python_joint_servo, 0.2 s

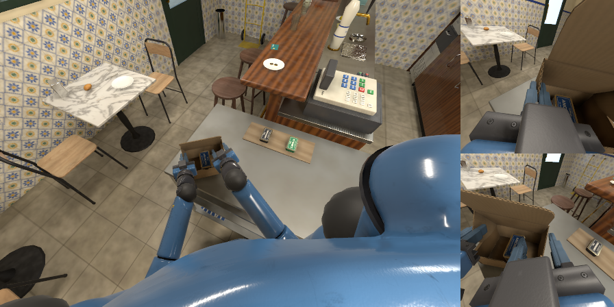R joints -24 -13 126 -26 -53 6, 521 -103 216, 90 3 -43, 18 -93 32, 46. L joints -27 -6 101 -48 -33 52, 580 64 146, 96 -3 -29, -3 -100 2, 6. Torso joints 801. Base. Head -17 57. Camera 97 -21 834, 53 -16 -83, -30 -95 0
right.servo_j([-0.419, -0.225, 2.194, -0.446, -0.921, 0.097])
right.gripper.move(0.046)
left.servo_j([-0.467, -0.098, 1.755, -0.838, -0.571, 0.904])
left.gripper.move(0.006)
torso.move(0.801)
base.move(0.000, 0.000, 0.000)
head.move(-0.302, 0.987)

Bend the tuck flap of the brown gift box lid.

right.servo_j([-0.422, -0.181, 2.267, -0.349, -1.094, -0.206])
left.servo_j([-0.465, -0.097, 1.754, -0.825, -0.575, 0.897])
left.gripper.move(0.004)
